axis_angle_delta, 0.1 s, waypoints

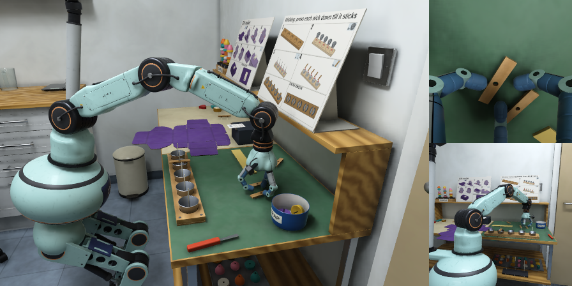R 556 -319 14, 0 0 -100, -28 96 0, 37, tips 0 -27 132, 23 13 132, -23 13 132. Base. Camera 249 -1064 503, 19 91 -38, 98 -21 -1

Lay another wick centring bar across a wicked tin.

position: -0.1 0.1 -0.8; rotation: -0.55 -0.82 -0.16 0.2; gripper: 3.9; thumb: 0.0 -0.1 0.0; index: 0.0 0.0 0.0; middle: 0.0 0.1 0.0
base: 0.0 0.0 0.0
